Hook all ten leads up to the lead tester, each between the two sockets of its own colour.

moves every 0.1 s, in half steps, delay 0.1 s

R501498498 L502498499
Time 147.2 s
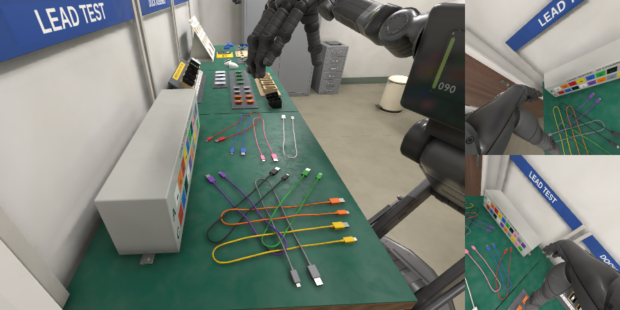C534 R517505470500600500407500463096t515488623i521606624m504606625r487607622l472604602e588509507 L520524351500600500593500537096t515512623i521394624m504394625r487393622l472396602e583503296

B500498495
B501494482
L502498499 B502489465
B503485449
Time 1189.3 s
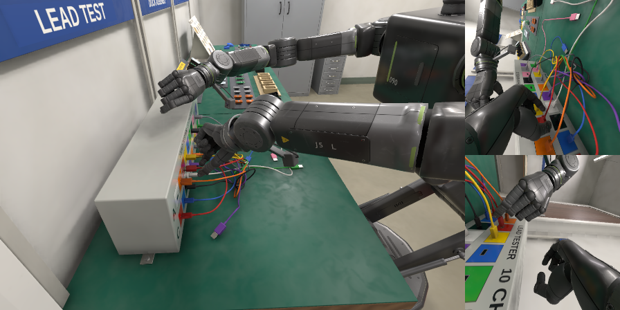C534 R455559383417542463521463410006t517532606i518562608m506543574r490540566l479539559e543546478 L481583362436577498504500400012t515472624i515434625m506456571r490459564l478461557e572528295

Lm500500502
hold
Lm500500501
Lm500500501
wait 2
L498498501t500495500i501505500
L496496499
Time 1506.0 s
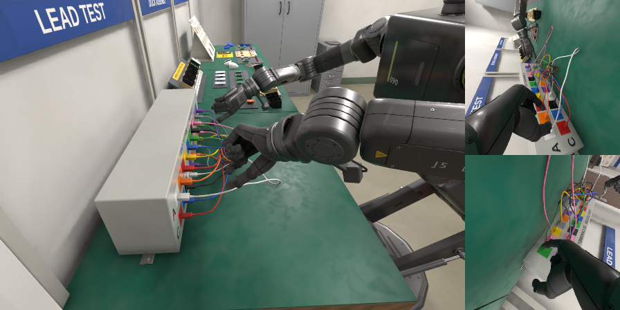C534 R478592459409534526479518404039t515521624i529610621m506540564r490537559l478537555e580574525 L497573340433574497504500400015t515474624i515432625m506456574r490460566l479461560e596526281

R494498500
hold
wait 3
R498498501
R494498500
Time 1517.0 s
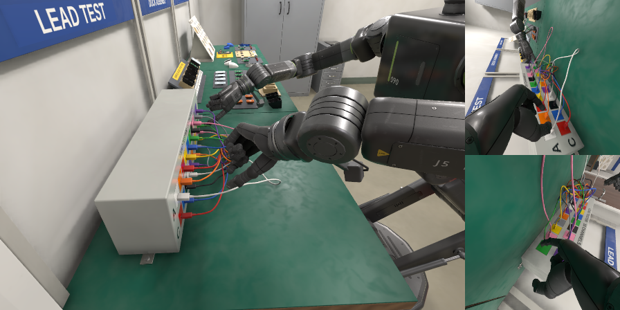C534 R474591459409535522483518403041t515522624i537614619m506540564r490537559l478537555e577570524 L498572340433574497503500400015t515474624i515432625m506456574r490460566l479461560e596526281

R484496503
R488498502
R492500500
R498502499
R502504499
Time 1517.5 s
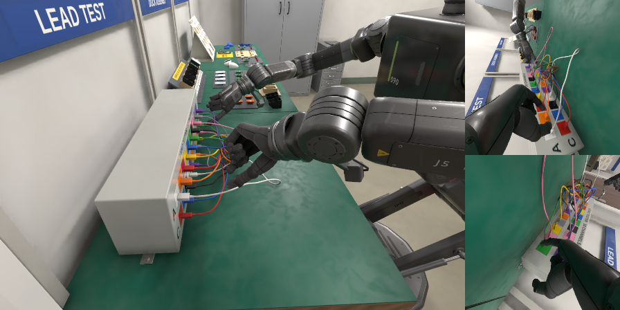C534 R474591459409535522483518403040t515522624i536613619m506540564r490537559l478537555e577570524 L498573340433574497503500400015t515474624i515432625m506456574r490460566l479461560e596526281

R506504498
R510504499
R513500500
R518498503
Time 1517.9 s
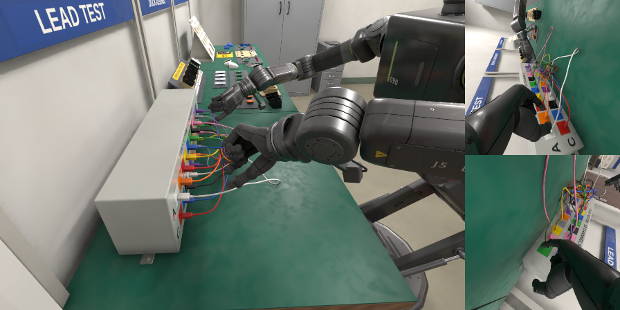C534 R476592459409534524481518403039t515522624i530611621m506540564r490537559l478537555e578572524 L497573340433574497504500400015t515474624i515432625m506456574r490460566l479461560e596526281

R523488506
R524482510
R522472510
R517472507
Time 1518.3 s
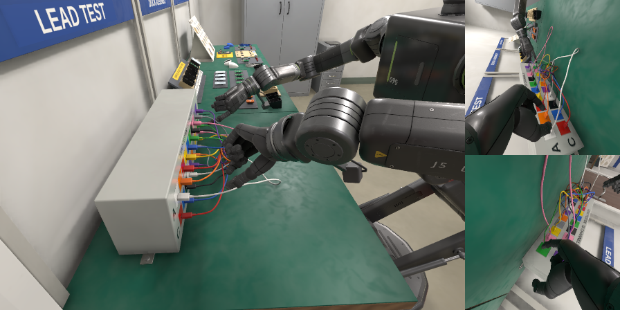C534 R479591460409533525480518404039t515521624i529610621m506540564r490537559l478537555e581573526 L497573340433574497503500400015t515474624i515432625m506456574r490460566l479461560e596526281

R509480503
R505490503
hold
hold
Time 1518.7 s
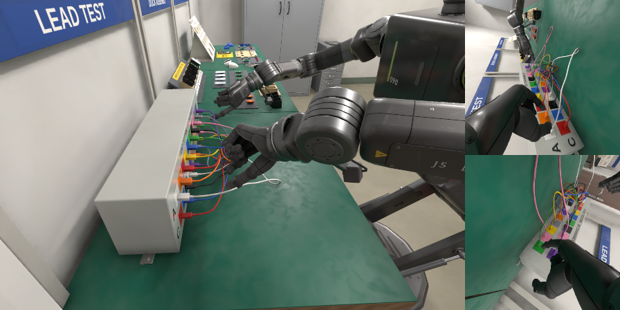C534 R481587461409534525480517404039t515521624i529610621m506540564r490537559l478537555e582571528 L497573340433574497504500400015t515474624i515432625m506456574r490460566l479461560e596526281

hold
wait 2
R507486508497496503500
R513474515495492506500
R512466517495492510500
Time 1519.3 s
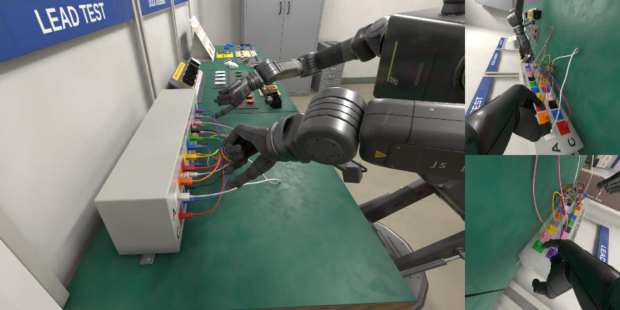C534 R482586462408533523481516403039t515521624i529610621m506540564r490537559l478537555e583570528 L497573340433574498503500400015t515474624i515432625m506456574r490460566l479461560e596526281

R507470510493494511500
R501476502493494511500
R496478499492494509500
R495480497494496508500
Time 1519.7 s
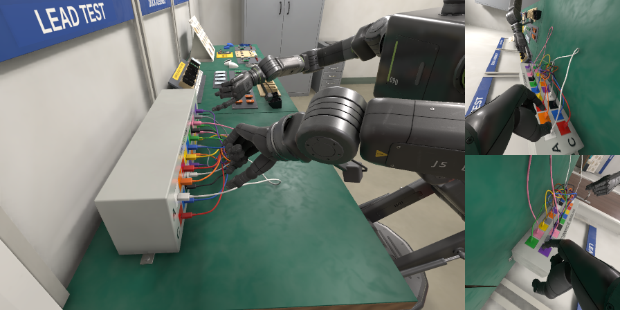C534 R483580463405527518485511402039t515521624i529610621m506540564r490537559l478537555e586567532 L497573340433574497504500400015t515474624i515432625m506456574r490460566l479461560e596526281

R498482499494496508500
R499490498
hold
hold
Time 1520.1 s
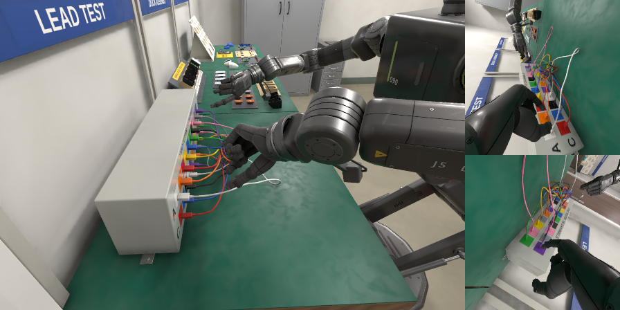C534 R482578462404524515487507401039t515521624i529610621m506540564r490537559l478537555e587567532 L497573340433574497503500400015t515474624i515432625m506456574r490460566l479461560e596526281

hold
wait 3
R494504494
R485508486
R483510484
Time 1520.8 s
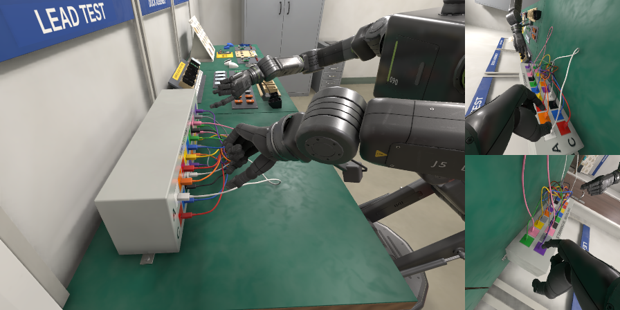C534 R481578461404524515487507401039t515521624i529610621m506540564r490537559l478537555e586567532 L497573340433574497503500400015t515474624i515432625m506456574r490460566l479461560e596526281

R484508490
R486504496
R489500497
R491498498
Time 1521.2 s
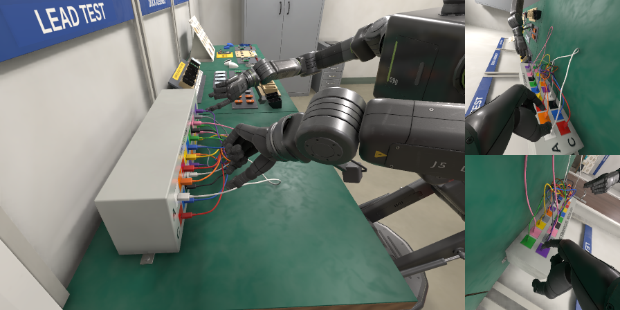C534 R477580460404524515487507401039t515521624i529610621m506540564r490537559l478537555e583569529 L497573340433574497503500400015t515474624i515432625m506456574r490460566l479461560e596526281

R492498500
R492496500
R492494500
R490494501
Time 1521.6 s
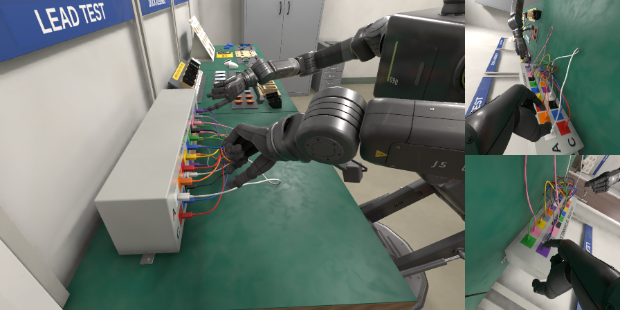C534 R476580459404524514487507401038t515521624i530610621m506540564r490537559l478537555e581569528 L498573340433574497503500400015t515474624i515432625m506456574r490460566l479461560e596526281

R487494500
R485494500
R484494501
R483494499
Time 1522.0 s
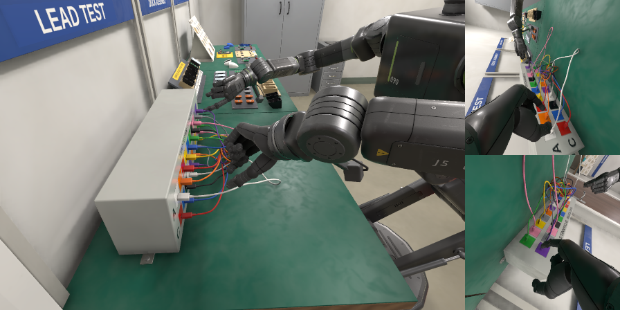C534 R475579459404525513489507401039t515521624i532610621m506540564r490537559l478537555e580568528 L498572340433574497503500400015t515474624i515432625m506456574r490460566l479461560e595526281

R482494497
R481494499
R482494501
R482496503
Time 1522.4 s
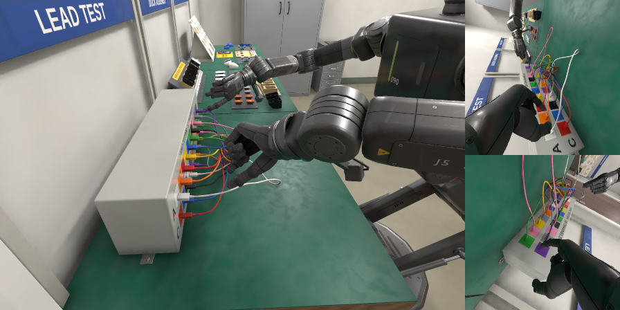C534 R475579459404525512490507401039t515521624i533611621m506540564r490537559l478537555e580566529 L498572340433574497503500400015t515474624i515432625m506456574r490460566l479461560e595526281

R482496503
R482498501
R483500499
R482498497
hold
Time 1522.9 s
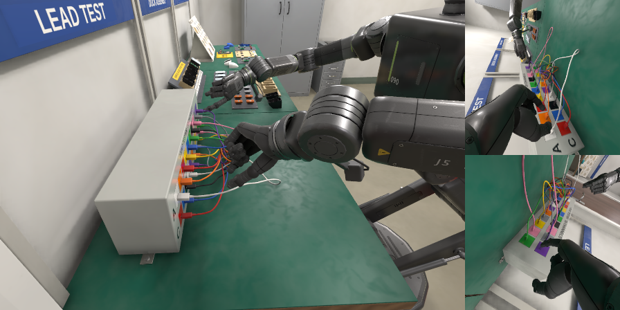C534 R475579459404525511490507401039t515521624i533611621m506540564r490537559l478537555e580566529 L498572340433574497503500400015t515474624i515432625m506456574r490460566l479461560e596526281

hold
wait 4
R485500500 L483498493506500506500
R492502500 L468492483512502513500
R498502501 L455490474519506521500
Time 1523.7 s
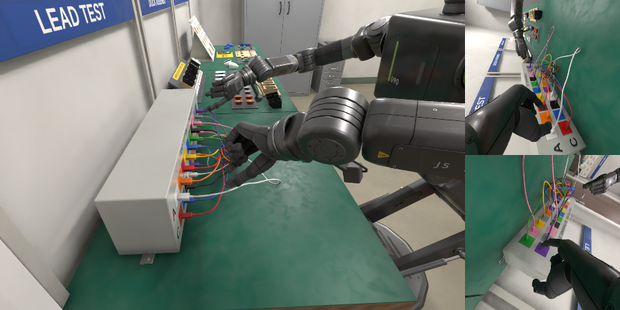C534 R475579459404525511490507401039t515521624i533611621m506540564r490537559l478537555e579566529 L497572340432573498503501400015t515474624i515432625m506456574r490460566l479461560e596526281

R502502501 L449486469523508527500
R507502502 L446484466525506528500
R514498504 L444480467524506530500
R525490513 L445480471524508530500e477566515
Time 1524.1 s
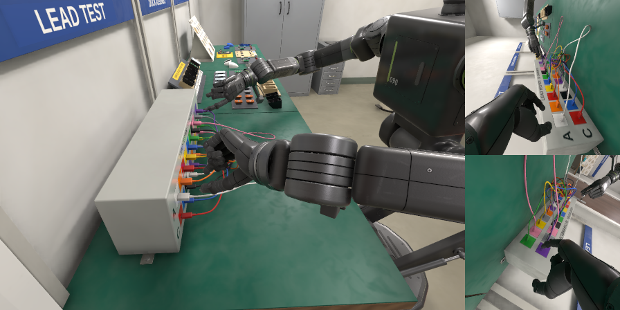C534 R476580459404524513488507401039t515521624i529610621m506540564r490537559l478537555e581568529 L486569334420559513497518402015t515474624i515432625m506456574r490460566l479461560e595535280

R536482523500500500500 L445480471524508530500e470574524
R543474533497494497500 L447480470524506530500e464578532
R544468535494488494500 L447478470524506530500e456572541
R543466537493482490500 L450482471523506528500e450564549
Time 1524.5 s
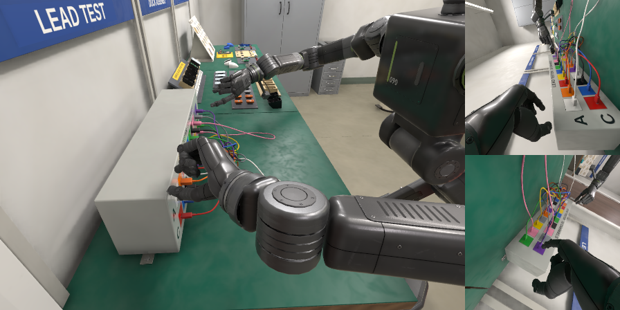C534 R483576464404526511490506401039t515521624i529610621m506540564r490537559l478537555e586565534 L474565328411539525487532406015t515474624i515432625m506456574r490460566l479461560e589548285

R538468536492480488500 L454484472520506525500e445550554
R531470534493484490500 L465486479517504520500e452532548
R525476528493488492500 L475490487512502513500e464520538
R515486514 L488494493506500506500
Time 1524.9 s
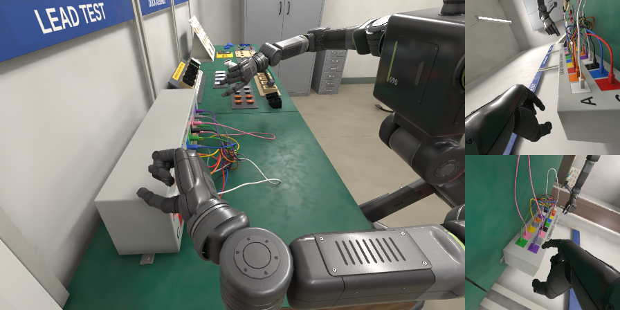C534 R490571470406533499502502400039t515521624i529610621m506540564r490537559l478537555e593546542 L465562323408520533478542412015t515474624i515432625m506456574r490460566l479461560e579558295

R506492506498498499500
hold
hold
hold
hold
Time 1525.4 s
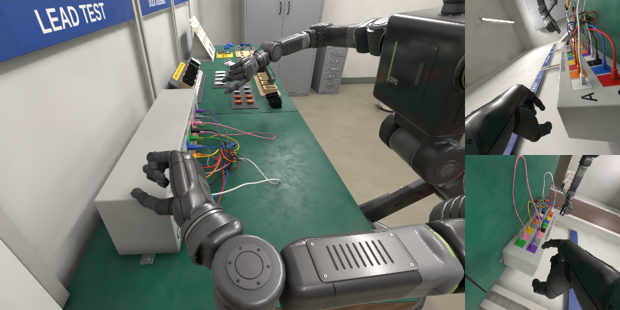C534 R491570471406534497504500400039t515521624i529610621m506540564r490537559l478537555e595543544 L464561323408518533477543413015t515474624i515432625m506456574r490460566l479461560e577560297

hold
hold
hold
R501498498 L501498498
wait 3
L527496498
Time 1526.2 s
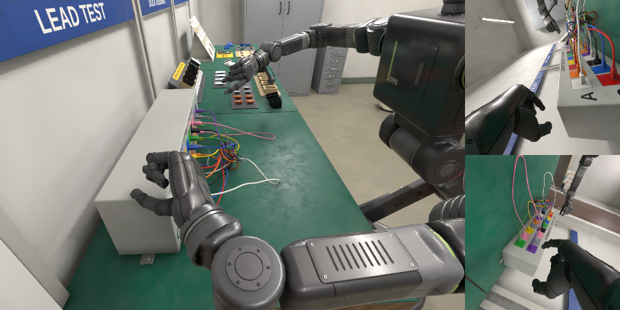C534 R491570471406534496504500400039t515521624i529610621m506540564r490537559l478537555e595543544 L464561323408518533477543413015t515474624i515432625m506456574r490460566l479461560e576559297

L553496494498500501500e553528469
L578502487492496500500e581536457
L581510484485492500500e590530458
L567520486479488498500e581514463
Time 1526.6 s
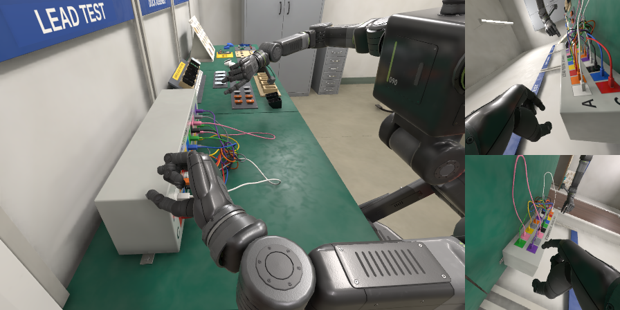C534 R491570471406534496504500400039t515521624i529610621m506540564r490537559l478537555e595543544 L472562321407519532478541412015t515474624i515432625m506456574r490460566l479461560e586564292

L543532491472486498500e559506474
L527538494470486497500e544502480
L525540492468486497500e541500483
L524538491470484497500
